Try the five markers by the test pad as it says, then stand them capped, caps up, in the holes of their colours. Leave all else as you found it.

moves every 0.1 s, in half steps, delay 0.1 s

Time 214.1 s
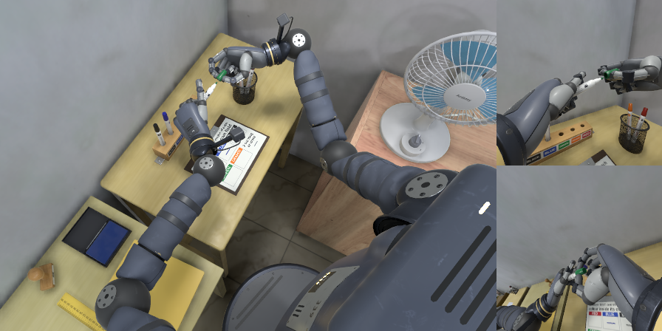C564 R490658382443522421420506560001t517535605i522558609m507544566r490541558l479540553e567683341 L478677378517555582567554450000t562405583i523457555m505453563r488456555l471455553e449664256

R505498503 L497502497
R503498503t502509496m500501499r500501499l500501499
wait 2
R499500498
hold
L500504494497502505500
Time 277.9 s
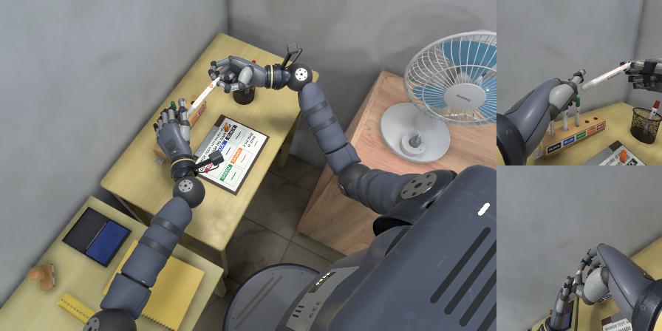C564 R487658380421501439439497579002t518535607i518559608m506545562r490543556l478542551e579693329 L469682370520553582567554449000t565404579i522439591m505438596r487442591l470447578e443668243

L540472543i500506490m500506489r501506489l500504491e523486546
L533478532i500506490m500507488r501506489l500504491e520488536
L530478525i500506489m500507488r500506488l500504491
L529480523i500505489m500506488r500505488l500504491
L522486521i499500500m501500500r499500500l501500500
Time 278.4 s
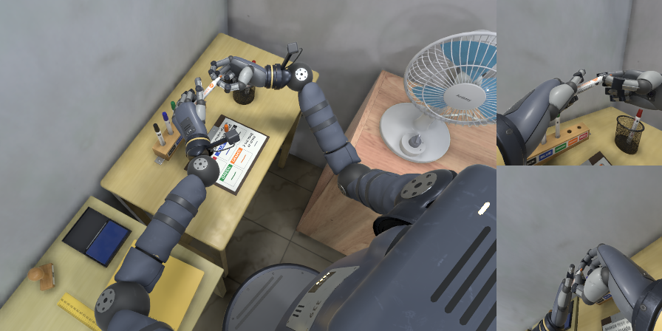C564 R487658380421501439439497579002t518535606i518559608m506545562r490543556l478542551e579693329 L479676380522552582566555448000t565404579i523449574m505449577r488452572l471454563e449665255

Rt499508496i502493496 L514492515t498500500i500500499m500500499r500500499l501500500
Rt499509496i502491495 L506496509i501500498m500500498r500500499l500500499
Rt499508496i502492495 L502498506t497499500i501500497m500500497l499500499
Lt495498499i500500496m500500496r500500497l499500499
Rt499509496i501491495 Li500500496m500500496r500500497l500500499
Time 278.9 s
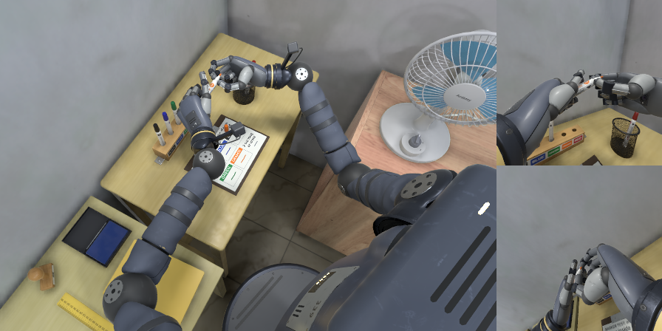C564 R487658380421501439439497579002t518535606i519559608m506545562r490543556l478542551e579693329 L482674383522552583566555448000t562403579i523450572m505450573r488453569l471455561e452664258

Rt500511495i501489494 L500500500500500500500t497499500i500500495m500500495r500500496l500500498
Rt500512494i501488493 Lt502501501i500500495m500500495r500500496l500500498
Rt501514492i503486491 Lt505502501i500500495m500500495r500500496l500500498
Rt501515491i503485490 Lt505502501m500499496r500500496l500500498
Lt502501501i501500496m500499497
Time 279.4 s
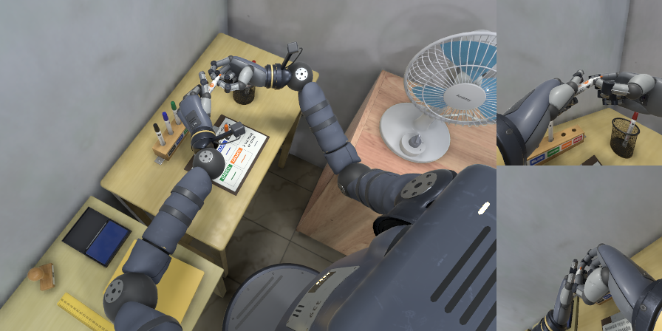C564 R487658380421501439439497579002t517535606i518559608m506545562r490543556l478542551e579693329 L482675383523552583566555448000t562403579i522452570m505450565r488453563l471455559e452664259

Lt501501501i500499500m500500502r500500503l500500502
Li500498506m500499512r500499511l500500506
R500500500501500502500 Li500494510m500497517r500495515l500496509
L501500498i500494510r500496514l500496509
Rt502510495i500489493 L501498496499496498500i500494508m500495510r500496510l500498506
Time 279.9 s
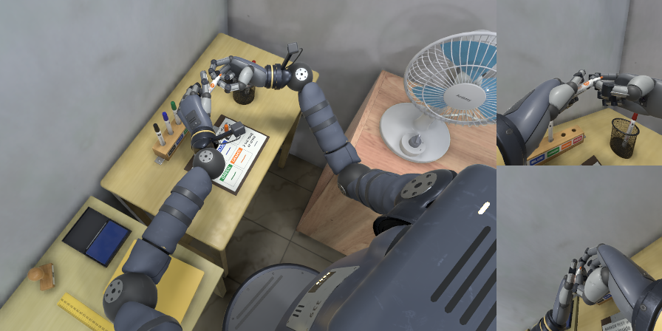C564 R487659380421501438438497579001t516536605i521559608m506545562r490543556l478542551e579693329 L482674383523552583565555448000t564404580i522448578m505448579r488450574l471453566e452664259

Rt501506498i499493496 L502498493499492496500i500498503r500498505l500499503
Ri499493495 L504498491501488496500
L505498488501488496500e507506502
L502498493499492498500
hold
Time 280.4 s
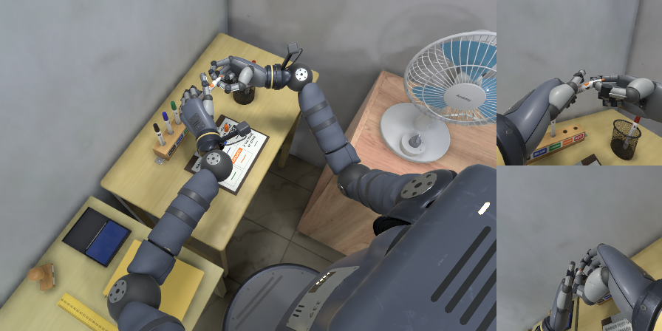C564 R487658380421501438439497579002t516535607i518559608m506545562r490543556l478542551e579693329 L482674381518551584571553453000t564404580i522445583m505444586r488448581l471451570e453666258

hold
L501500502499506502500m500505490r500505491l500504493
L499500504499510504500m500506488r500506488l500504491
L497502505499510504500m500506487r500505488l500502496
Lm499500500r499500500
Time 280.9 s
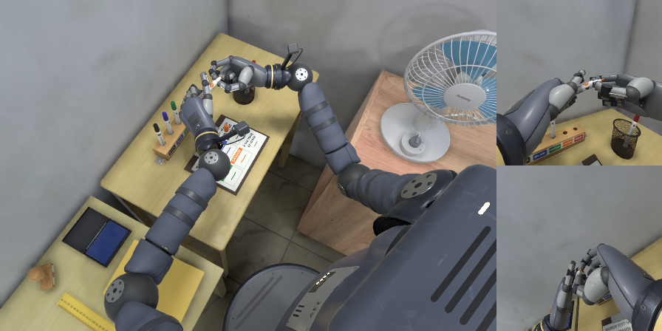C564 R487658380421501439439497579002t516535607i518559607m506545562r490543556l478542551e579693329 L482674382520552583568554450000t564404580i522445582m505449576r488453571l471455563e452664259

Lt498499499i500501499m499500500r499500500l500499500
L500500500500502500500t496498499i500501498m500500499
Rt502508496i501494497 Lt495498499m500500499r501500499
Lt495498499i500501498m500500499r501500499
Lt495498499i500501498m500500498r500500498l500500499
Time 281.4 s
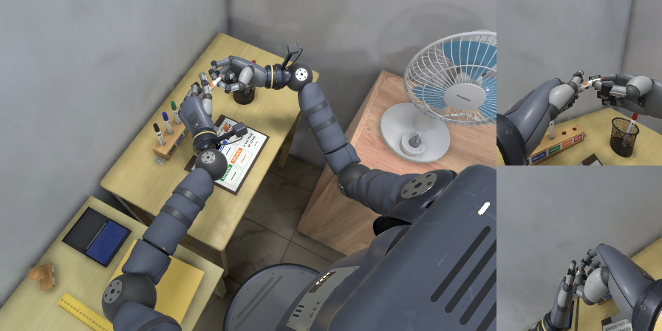C564 R487658380421501438439497579002t517535607i518559607m506545562r490543556l478542551e579693329 L482674382522552583567554449000t560402579i522446581m505450573r488453570l471454563e451664258

Lt496498499i500501498
Li500501498m500500498r500500498
Li500501498m500500498r500500498l500500499
Rt500509495i501493497 Lr500500499
Lt502501500i500498504m500499507r500499507l500500505
Rt501510495i502492496 L500498500501500502500t506503501i500491515m500493522r500494520l500496515
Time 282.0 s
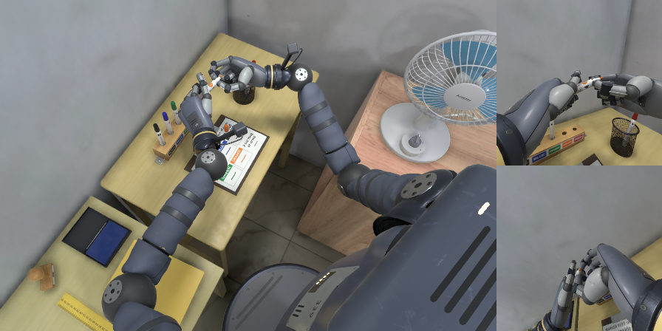C564 R487658380421501439439497579002t517535607i518559608m506545562r490543556l478542551e579693329 L482674382521552583567554449000t555400578i522448578m505450570r488453567l471454561e451664258

Rt501510495 Lt508503502i500488516m500484529r500485527l499489522
L500500500500500500500i500489512m500480524r499482523l499490516
Rt501510494i501491495 Lt504502501i500491508l499491508
Lm500492505r500493505l499495503
Rt501511494i501490494 L497502497
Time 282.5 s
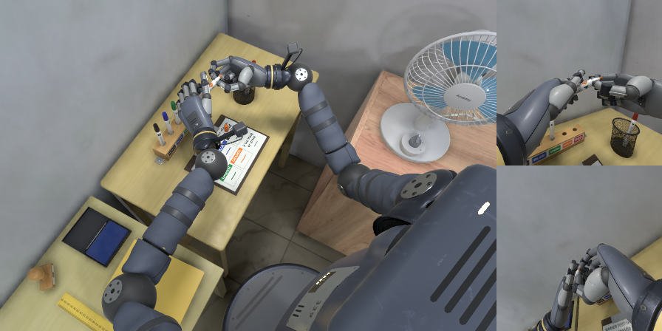C564 R487658380421501439439497579001t517536607i519559608m506545562r490543556l478542551e579693329 L482674382521552583566554449000t564404580i522433598m505430604r487435598l470442584e451664258

L492504492
L482508486
Ri502489494 L474514480
R499500498498496501500t501512493 L465522470e477508467
R499502498496492501500t502512493 L461526461498498501500e473508460
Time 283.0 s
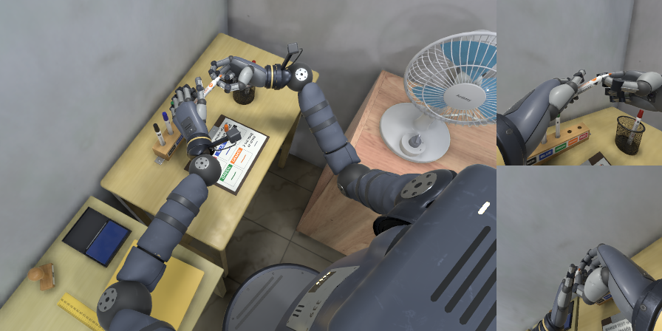C564 R487658380421500438438497579001t517535607i518559608m506545562r490543556l478542551e579693329 L478676379521552583566554449000t565404580i522431599m505428605r487433600l469440586e449665255

R498504499494486502500t502513492 L459528455498494501500e476512455
R498504499492484502500i503488493 L463526454498494501500e477514454
R500502500494488502500 L473522460498494501500e484510463
R500502500496492501500 L482514470498496501500
L491506484498498501500
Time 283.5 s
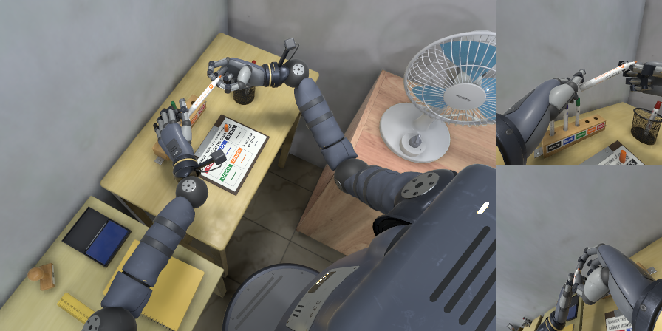C564 R487659380429496430430500571001t517536606i523559608m506545562r490543556l478542551e577691332 L468683368517554583569554451000t565404580i522431599m505428605r487433600l469440586e443668244

Rt502511494i498489494
Rt501507496i496493496
Ri497493496
L503498503i500508492m500509492r500509492l501507493
L515490517502498499500i500509491m500511490r500510490l501508492
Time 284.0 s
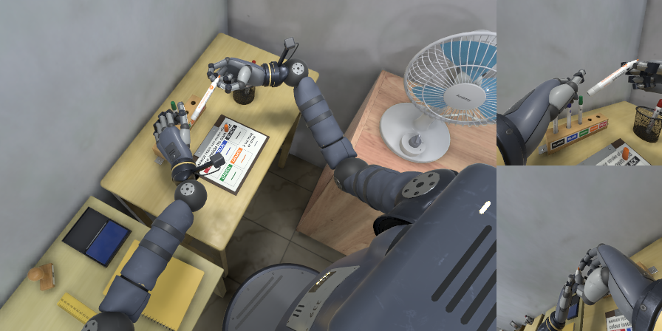C564 R487659380429495429429500571001t517535606i518559608m506545562r490543556l478542551e577691332 L468684366517554582569554451000t565404580i522432599m505429604r487434599l469441585e442668242

L529480530501498498500i500509490m500510490r500509490l501507491
Rt502508496 L537474538i500507490m500508489r501507489l501505491
Ri501492495 L537472538501498498500i500506490m500506489r501506489l500504491e523488546
Rt502509495 L532476533i500506490m500506488r501506489l500504491
R500498500 L528480526500500500500i500506489m500507488r500506488l500504491
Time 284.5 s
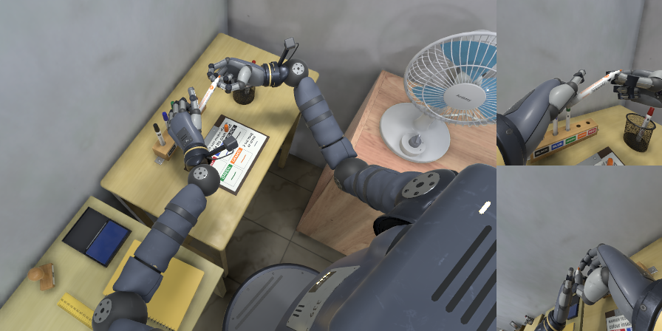C564 R487659380429495429429500571002t518535606i518559608m506545562r490543556l478542551e577691332 L476678375516553583570553453000t565404580i522445581m505444585r488448580l471451570e447667251

Ri502491495 L523482525i500505489m500506488r499505488l500503491
Rt501510495 L523484523i500499500m500501499r500500499l500500499
Rt500507497i501494497 L517490518t498499500i500500499m500500499r500499500l501500500
Rt500507497i501495498 L510494514t496498499i500500499m500500499r500500499l501500500
Rt499497503i499500503m500498512r500497511l501497509 L503498510t496498499i500500498m500500498r500500499l500500499
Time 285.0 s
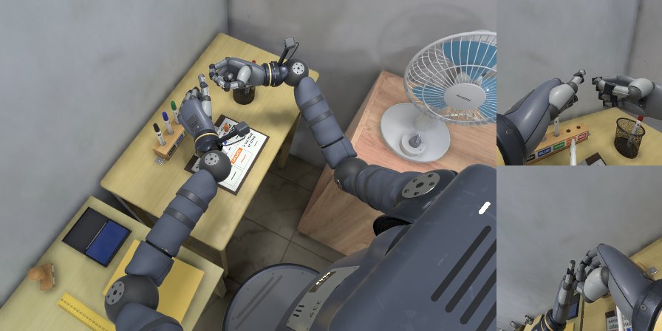C564 R487659380429495429429500571000t518541604i519553605m506545562r490543556l478542551e577691332 L481674381516553583570553452000t564404580i522449573m505449576r488452571l471454563e452665258

Rt499501503i500499503 Lt496498499i500500498m500500497r500500498
Rt499499501i499501501r500499508 L501500502t496498499i500500497m500500496r500500497l499500499
Rt501507496i501494496m500501501r500501500l500500501 Lt496498499i500500496m500500496
Rt502513492i503488492m500500497r500500497l500500497 Lt496499499i500500497m500500496r500500497l500500499
Rt502514492i503487492r500500497l501500497 Li501500496m500500495r500500496l500500498
